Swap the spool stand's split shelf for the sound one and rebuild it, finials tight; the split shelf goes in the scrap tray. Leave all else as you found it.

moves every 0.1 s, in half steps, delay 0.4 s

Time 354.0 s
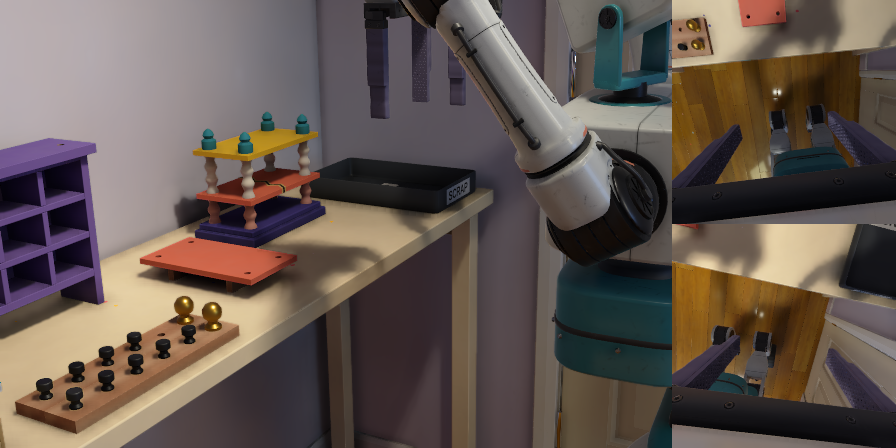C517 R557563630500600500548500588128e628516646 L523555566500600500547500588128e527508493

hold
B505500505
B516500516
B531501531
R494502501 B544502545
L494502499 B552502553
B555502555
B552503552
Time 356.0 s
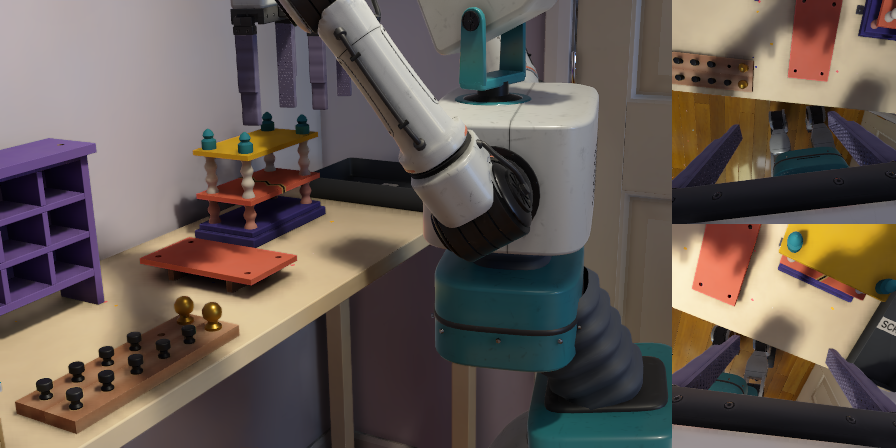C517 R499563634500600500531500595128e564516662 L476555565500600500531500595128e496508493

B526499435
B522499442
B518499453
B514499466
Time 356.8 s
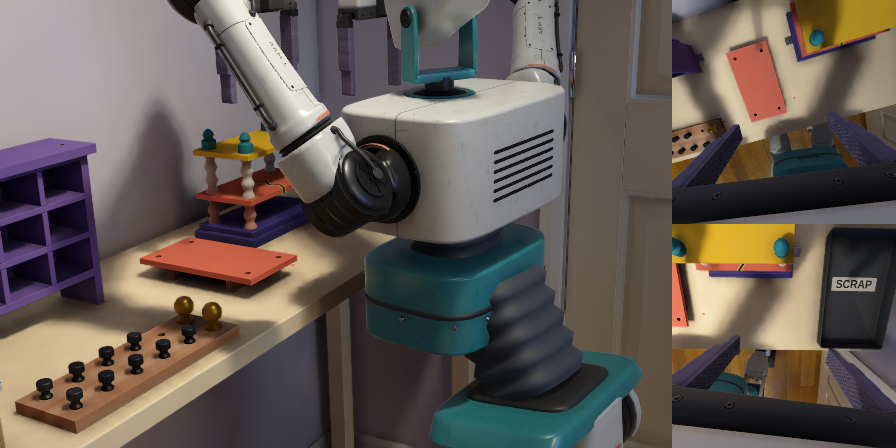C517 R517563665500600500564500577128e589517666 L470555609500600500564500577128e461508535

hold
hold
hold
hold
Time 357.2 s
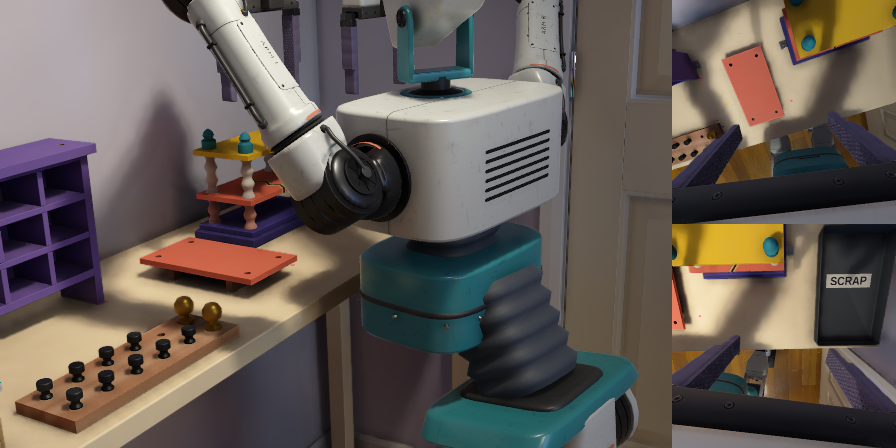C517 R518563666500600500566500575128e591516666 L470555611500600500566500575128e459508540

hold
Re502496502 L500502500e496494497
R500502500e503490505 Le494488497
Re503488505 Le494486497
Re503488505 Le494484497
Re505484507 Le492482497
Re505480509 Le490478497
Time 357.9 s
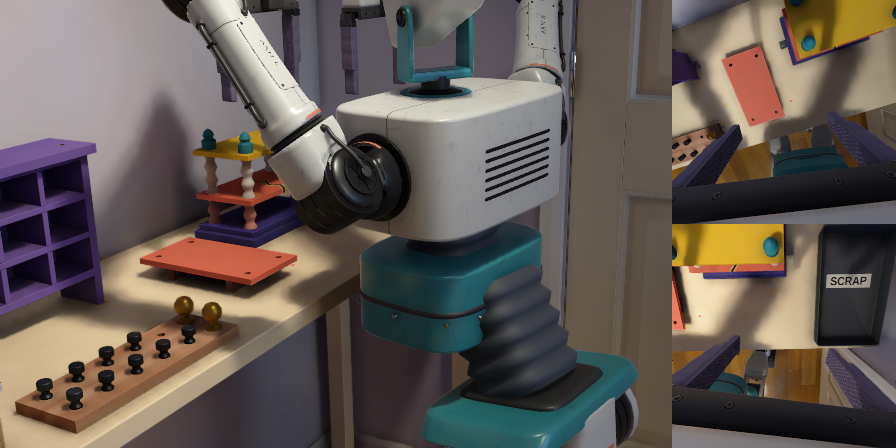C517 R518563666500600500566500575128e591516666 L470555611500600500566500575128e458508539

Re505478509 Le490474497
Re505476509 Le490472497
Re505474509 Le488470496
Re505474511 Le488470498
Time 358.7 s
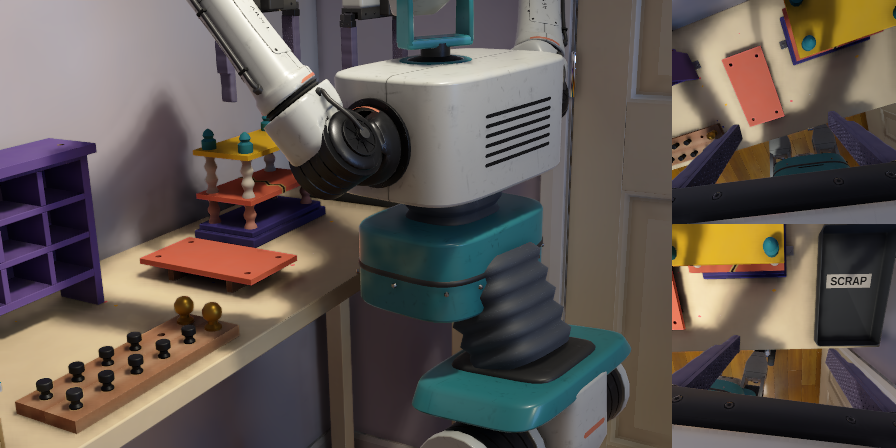C517 R518563666500600500566500575128e592507669 L470556611500600500566500575128e455498538

Re501472508 Le490470503
Re501472510 Le490470503
Re501472510 Le492468503
Re499472510 Le492468503
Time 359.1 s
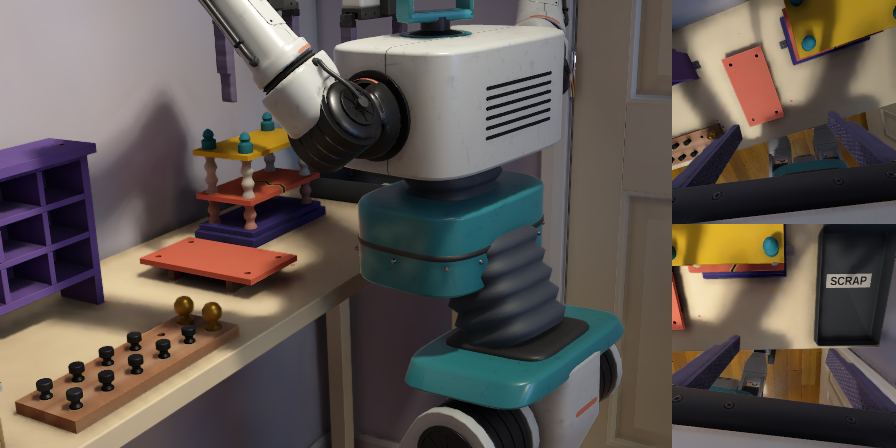C517 R518563666500600500566500575128e593501671 L470556611500600500566500575128e452491538

Re499470508 Le491470505
Re499470508 Le491470505
Re497472508 Le493468505
Re497472508 Le493470507
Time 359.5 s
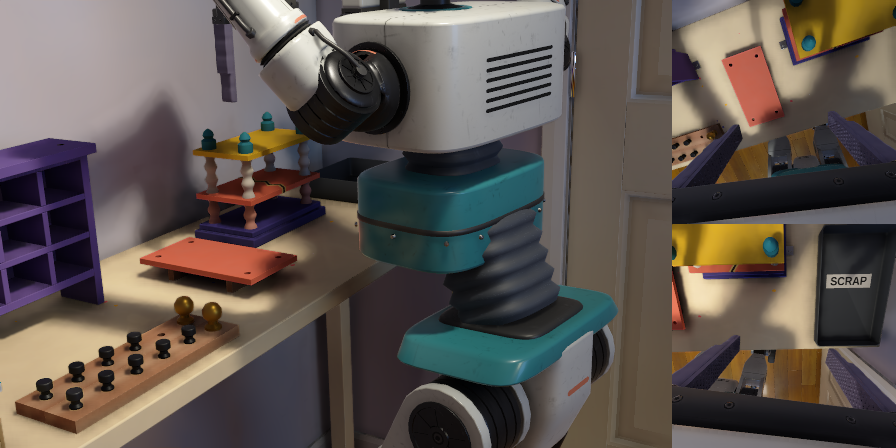C517 R518563666500600500566500575128e593495673 L470556611500600500566500575128e450484539

Re497472508 Le493470507
R500498500e497474508 Le493472507
Re497478506 L500498500e495478505
Re497484504 Le497484504
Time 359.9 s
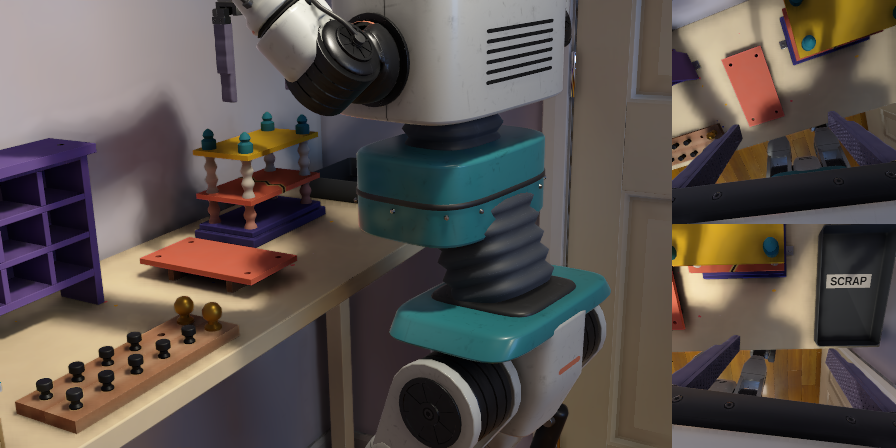C517 R518563666500600500566500575128e592488675 L470556611500600500566500575128e449477540

hold
Re498492502 Le498492502
hold
hold
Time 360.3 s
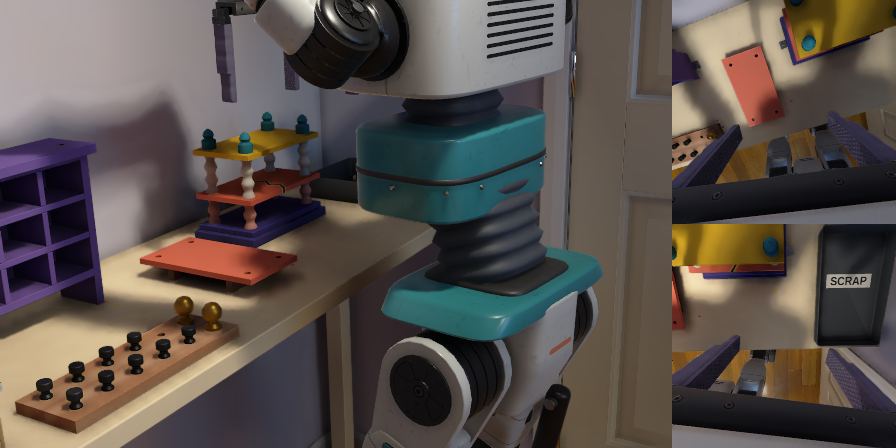C517 R518563666500600500566500575128e592483677 L470556611500600500566500575128e447471541

hold
hold
R498486502500532500500e501514510 L498488502500518500500
R494478503500568500500e499530520 L495480505500536500500
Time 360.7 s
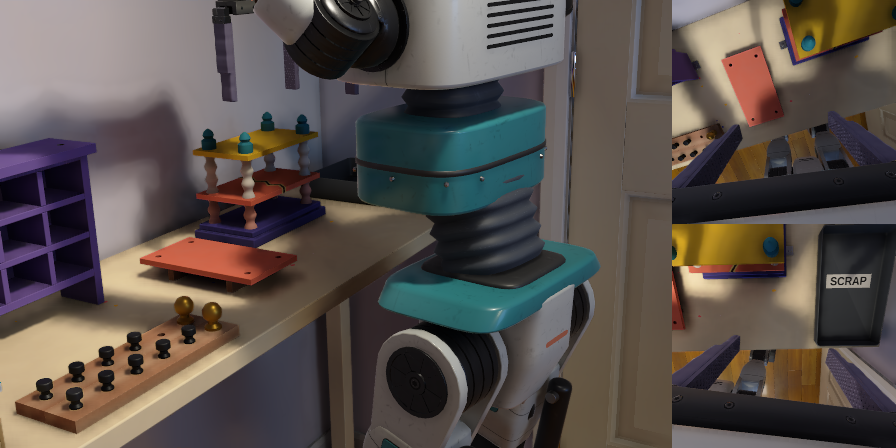C517 R518563666500600500566500575128e591481677 L470555611500600500566500575128e447469542

R487480506500584500500e491530519 L492484515500548500500
R481486509500590500500e483514510 L485490524500558500500
R474494513500594500500e478492499 L480500530500566500500
R472500512500596500460e474488496 L478510531500570500460
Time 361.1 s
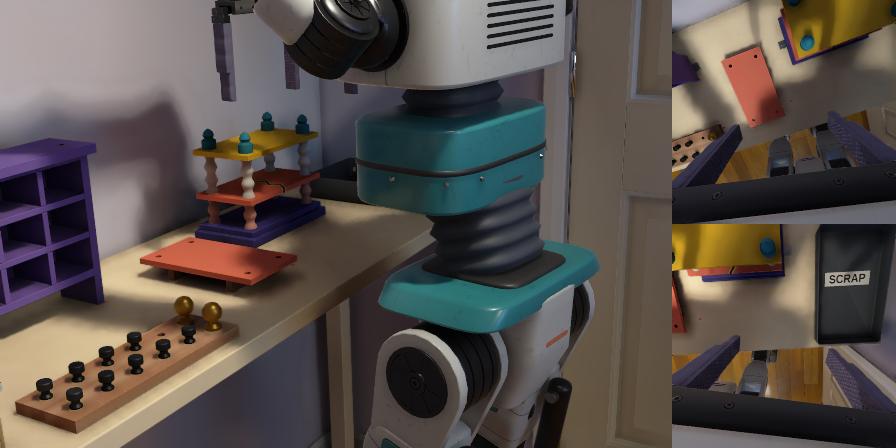C517 R518562666500600500573500568128e591482678 L470555611500600500570500571128e446470542

R470504512500596500460 L477516533500570500460
R472506514500594502460e475502505 L477516535500572500460
R472504514500594502500e477502503 L477514535500572500460
R472504512500594500500e476496499 L477514533502572500460
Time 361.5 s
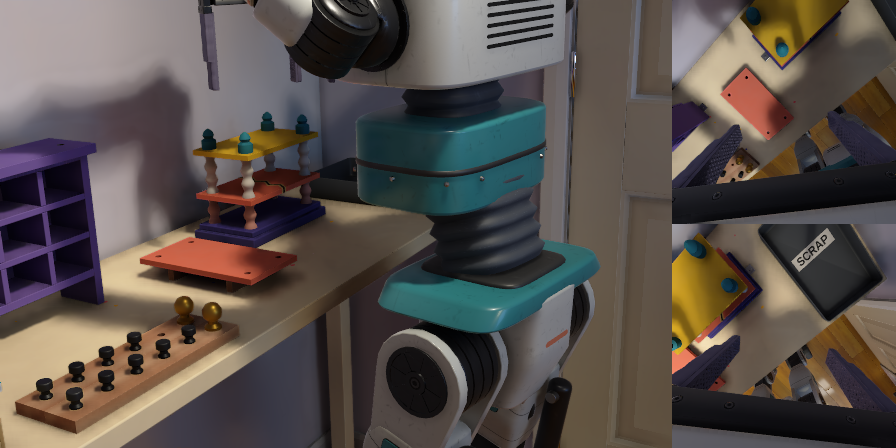C517 R514559668500600500600500506128e588485680 L467552616500600500594500535128e443474545

R472504512500594500460e473502502 L478514531502572500465
R472504512500594500462 L477514533500572502500
R472506514500594500500 L479516535500572502500e500528528
R472506514502594500500e476502499 L479516533502572500500e501526524
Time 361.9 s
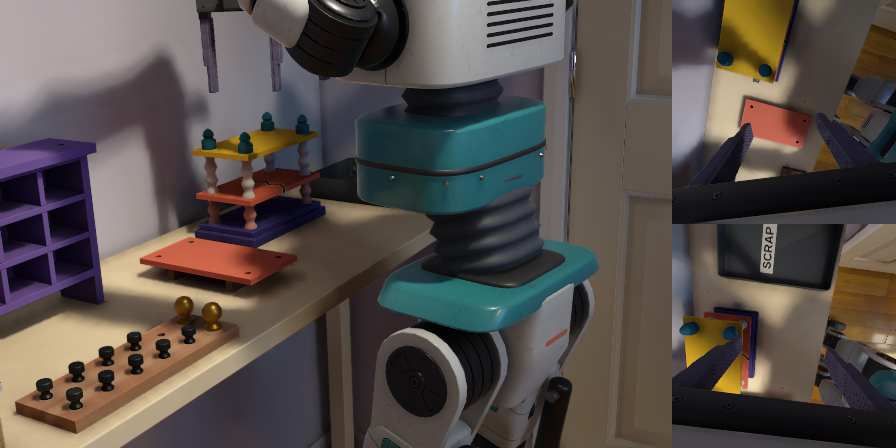C517 R508560671500600500578500438111e582484680 L462556623501600499598499481087e440482552

R472504512502594502500 L477514533502572500500e501526524
R472504512500594502500 L477514535500572500500e504526527
R472504514500594500500e474506500 L477514533500572500500e506526527
R472506514500594500500 L477514533502572500500e506526527
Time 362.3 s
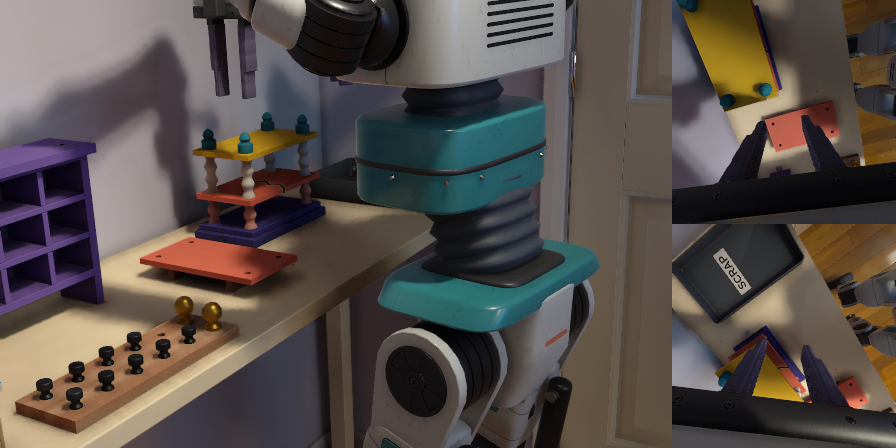C517 R501561674500600499517499401052e575483680 L457559631500600499573499432052e439489558

R472508512500596500500e474506498 L477514533502572500500e509524525
R474508511500596500500e474508500 L477514533502574500500e512524528
R476512513500594500500 L477516533502574500500e512524530
R476516513502594500500e476508501 L477516535502572502500e516524530
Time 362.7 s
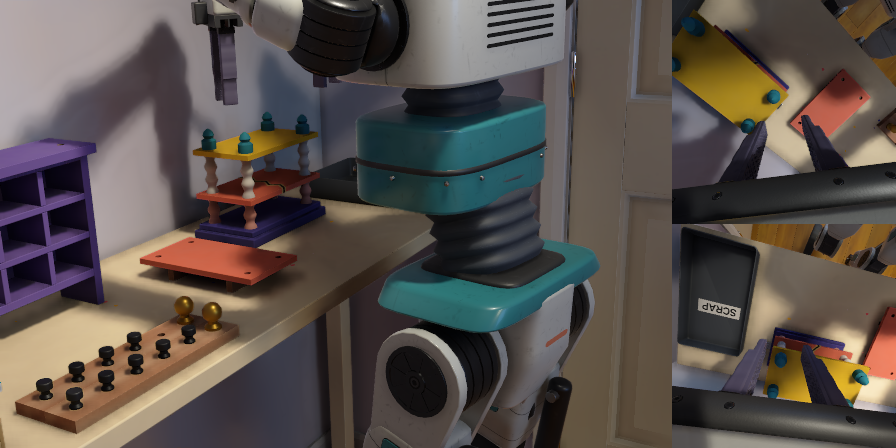C517 R495562677500600500447500415052e569484680 L452562638500600499526499403052e440495564

R479520509502594500500e478512501 L479518533500572502500e518524531
R481522509500594500500e480514501 L480522530500572500500e518524529
R483524508500594500500e482516502 L482528526502572500500e513524524
R485526506500594500500 L485534520502572500500e510526517
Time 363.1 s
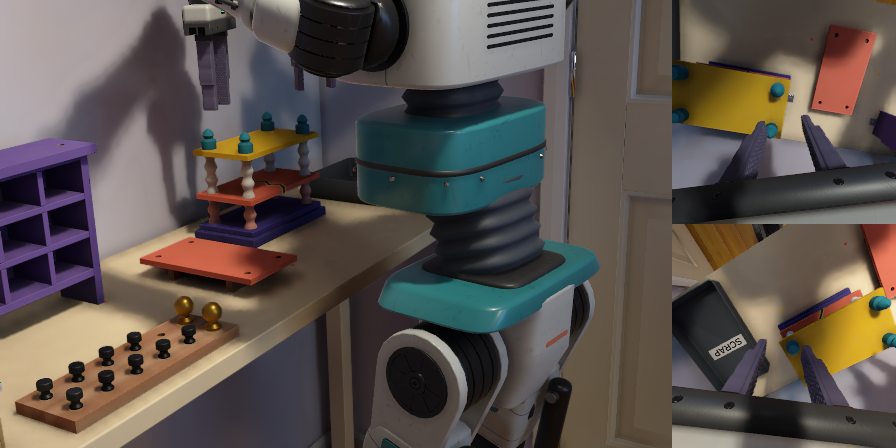C517 R489564680500600499404500472052e563485679 L447566646501600500470500404052e442501571

R489528505500594502500 L492538513502574500500e504526515
R492530503500596502500 L495540507502568502500e499524508
R496530501500596500500 L497542504500542502500e498522500
R498532502500588500500 L498538502500514500500e498518502
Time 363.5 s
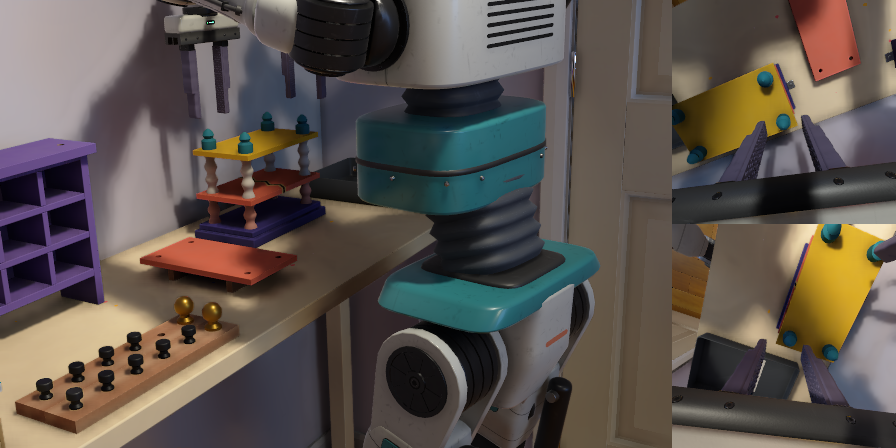C517 R485569682500600500410500543052e558488679 L442571652500600499425500434052e446507577

R500544502500554500500 L500532500
R500550500500518500500 L500522500
R500534500 L500512500
hold
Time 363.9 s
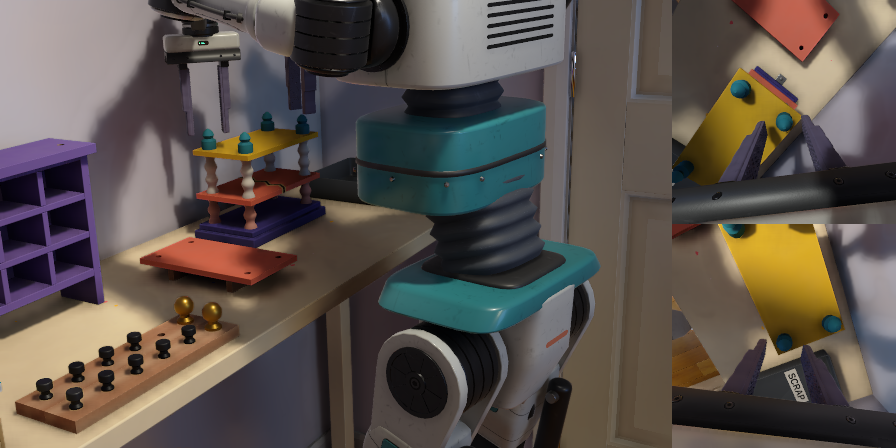C517 R483576682500600500462500593052e555487678 L441580654500600500403500475052e447512579

hold
hold
R500500498500500500490 L500498500500500500490
R500500498500500500460 L500498500500500500460
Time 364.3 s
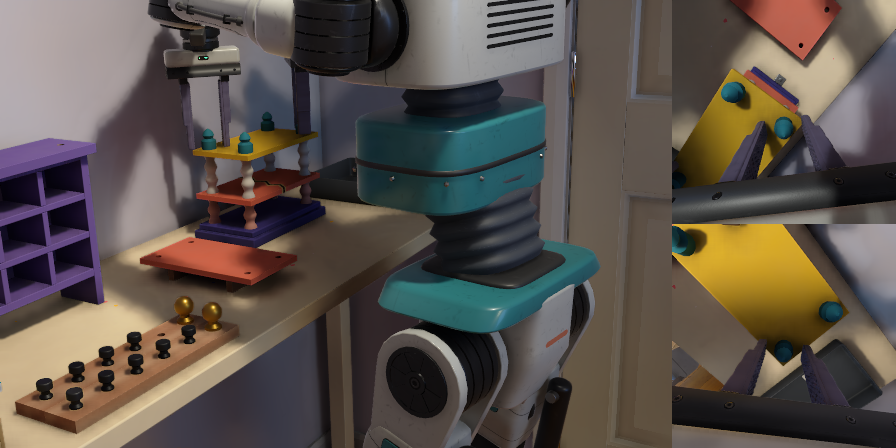C517 R483585683500600500486500599052e553490678 L441585654500600500403500476052e447515579

R498500500500500500460 L500498500500500500460
R498500500500500500460 L500500500500500500460
L500500500500500500474
hold
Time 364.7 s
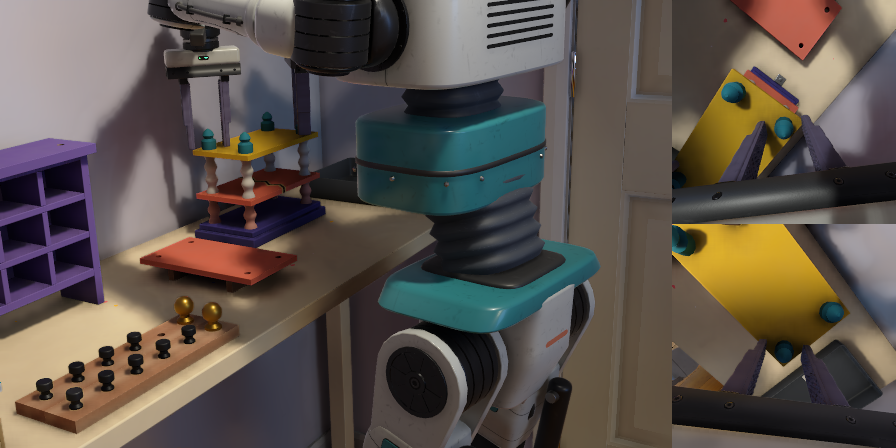C517 R483585682500600500485500599052e553490678 L441585654500600500403500476052e447515579

hold
R502500500500500500460
R502500498500500500474
R500500498500492500500 L500500500500492500500
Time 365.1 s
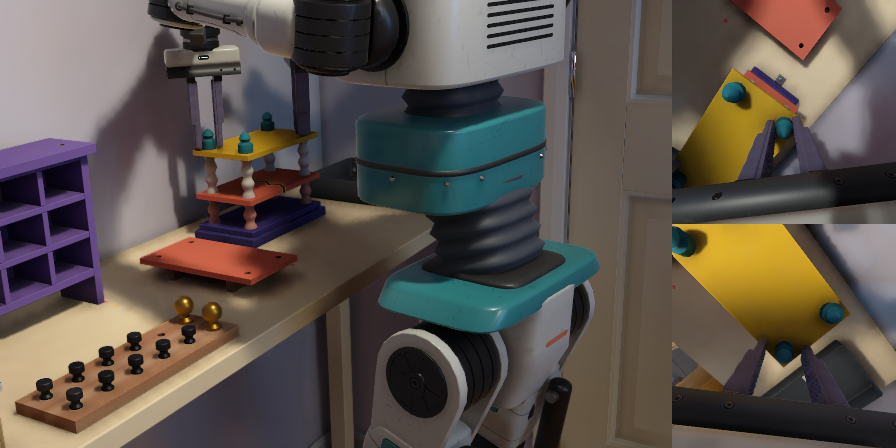C517 R483585682500600500485500599052e552490678 L441585654500600500403500475026e446515579

R500500498500454500500 L500500500500454500500
R500500498500412500500 L500500500500412500500
R502500498500394500500e511534522 L500500500500394500500e502492498
R500500500500392500500 L500500500500392500500
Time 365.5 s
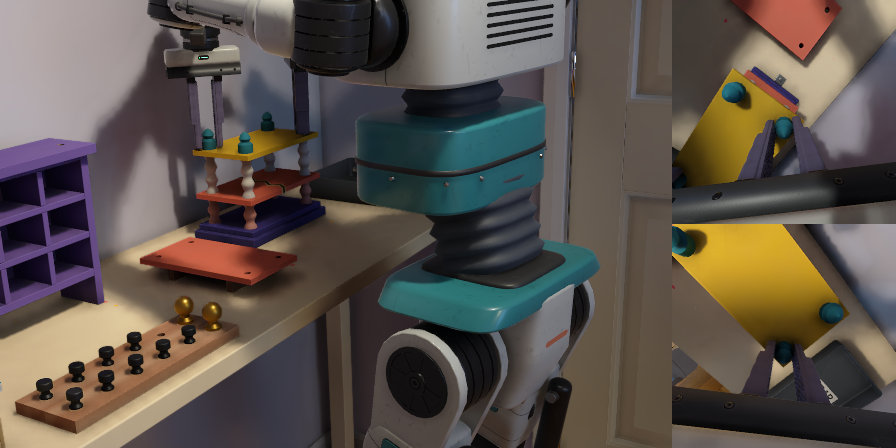C517 R482585682500600500485500599026e553490678 L441585654500600500403500475026e446515579

R500500500500392500500 L500500500500392500500
R500500500500392500500 L500500500500392500500e502494500
R500500500500392500500 L500500498500394500500
R500500500500394500500 L500500498500394500500
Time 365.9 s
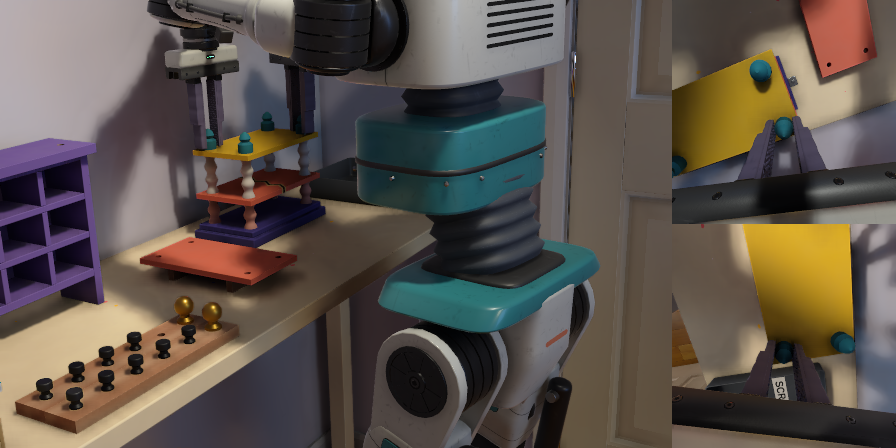C517 R483585682500600500428500569026e554494681 L441585654500600500438500421026e447514579

R500500500500394500500 L500500498500392500500e500492500
R500500500500392500500 L500500498500392500500
R500500500500392500500 L500500498500392500500
R500500500500392500500 L500500498500392500500e502492502
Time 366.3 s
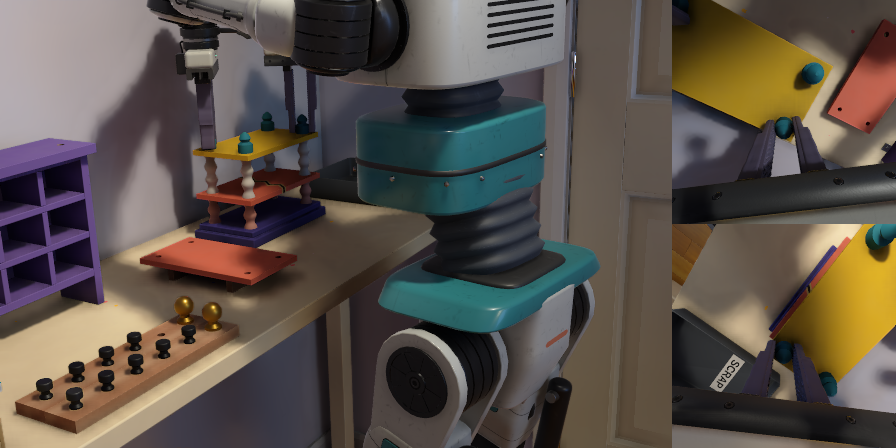C517 R483585682500600500400500494026e556499683 L441585654500600500516500401026e447513579

R498500500500392500500 L500500498500392500500
R498500500500392500500e498508502 L500500498500392500500
R498500500500392500500 L500500498500392500500
R498500500500392500500 L500500498500392500500e504490503
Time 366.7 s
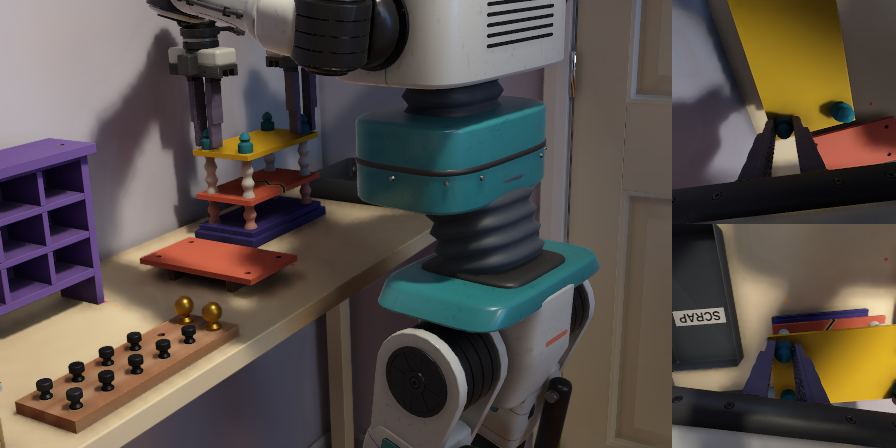C517 R483585682500600500437500422026e556502685 L441585654500600500584500445026e447512579

R498500500500392500500 L500500498498392500500
R498500498500392500500 L500500498500392500500
R498500498500392500500e500504502 L500500498500394500500e504488501
R498500498500392500500 L500500498500394500500
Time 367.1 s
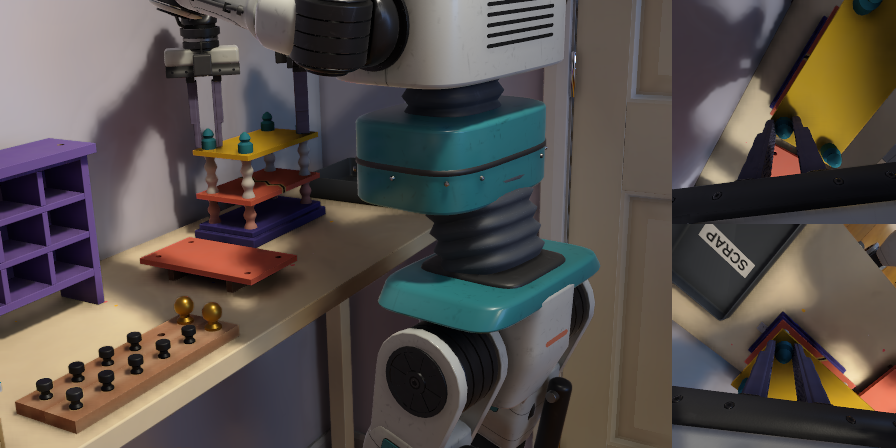C517 R483585682500600500515500401026e557505686 L441585654500600501597500525026e447511579

R498500498500392500500 L500500498500392500500
R498500498500392500500 L500500498500392498500e506488503
R498500498500392500500 L500500498500392498500
R500500498500392500500 L500500498500392500500
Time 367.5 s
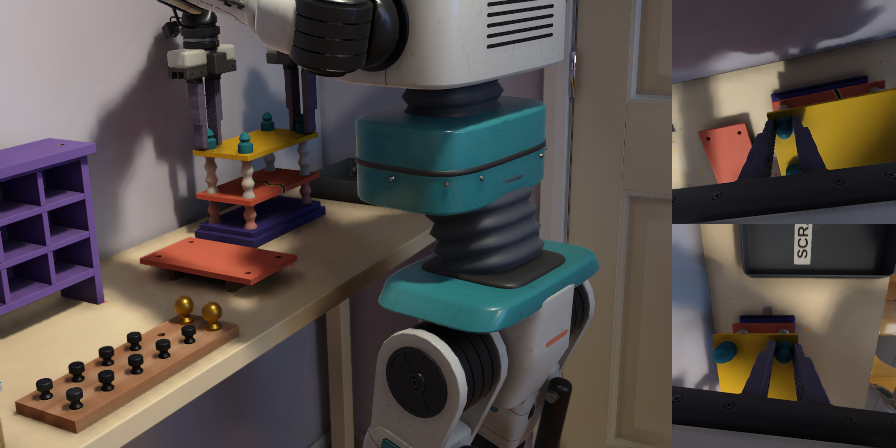C517 R483585683500600500583500444026e557507686 L441585654499600500548500588026e448508580

R500500498500392500500e502500500 L500500498500392500500
R500500498500392500500 L500500498500392500500
R500500498500392500500 L500500498500392500500e506490503
R500500498500400500500 L500500500500400500500
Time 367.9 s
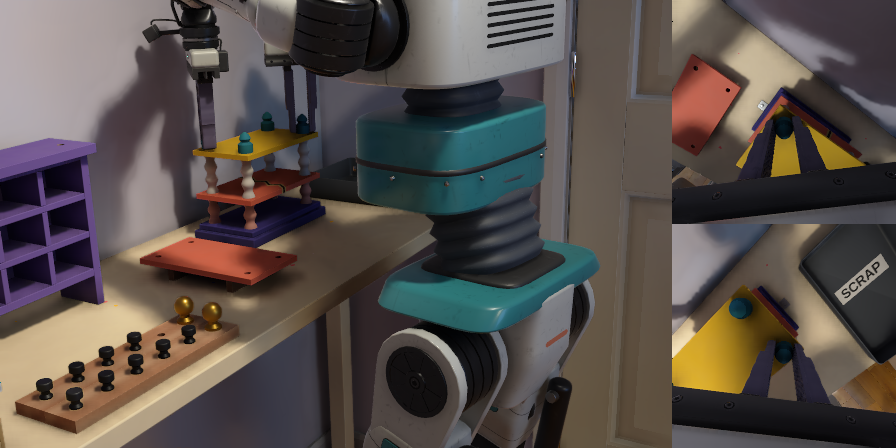C517 R483585683500600500597500523026e557509687 L441585654500600500467500595026e449506580

R500500498500438500500 L500500500500438500500
hold
hold
L500500500500500500500
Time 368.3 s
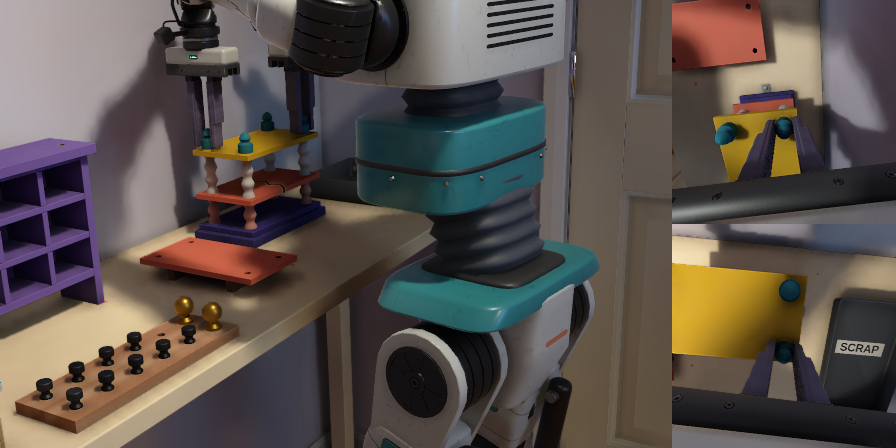C517 R483585683500600500549500587026e557510687 L441585654500600500409500540026e450505580

hold
R500500498500500500510 L500500500500500500510
R500500498500500500508 L500500500500500500508
hold
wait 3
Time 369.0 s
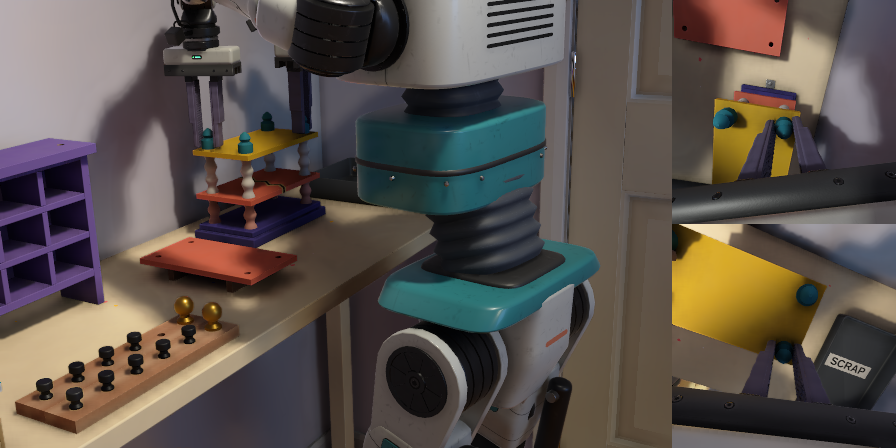C517 R483585682500600500533500595026e557511687 L441585654500600500403500523026e451504581

R502500502500508500500 L500500500500508500500
R502500500500546500500 L500500500500546500500
R500500500500588500500 L500500500500586500500e498502498
R498498500500604500500 L500500500500604500500
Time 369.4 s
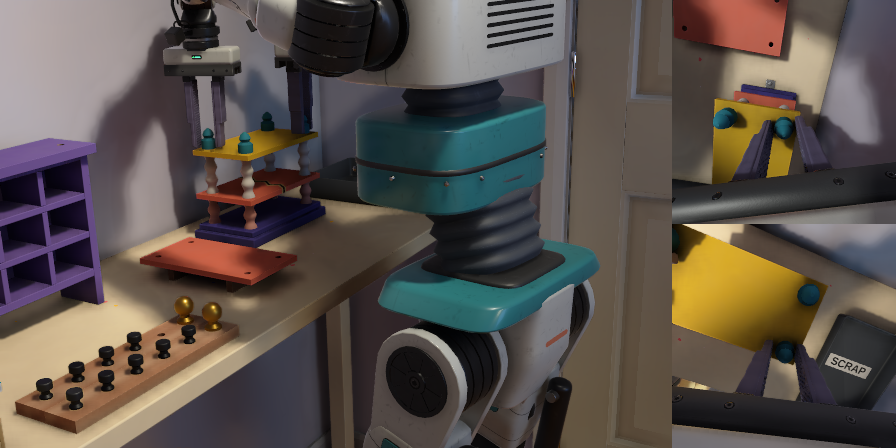C517 R483585682500600500533500595034e557511687 L441584654500600500403500523034e451504581

R500498500500608500500e498490498 L500500500500608500500
R500500500500608500500 L500500500500608500500
R500502500500608500500 L500500500500608500500
R500500500500608500500e498488498 L498502500500608500500e498506500
